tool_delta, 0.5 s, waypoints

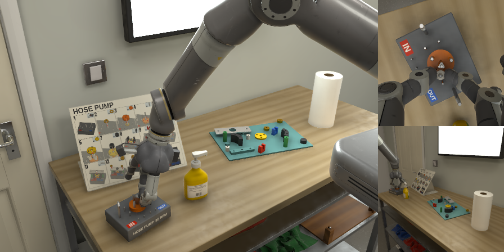R -132 624 793, -28 96 -5, -25 -2 97, 9, tips 0 -18 175, 30 98 175, 0 14 178, -30 95 176. Base. Camera 1535, -1 46 89, 100 1 0

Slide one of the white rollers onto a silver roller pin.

R504500488500500500507t500496500i500500500m500504500r500501500 B500500500
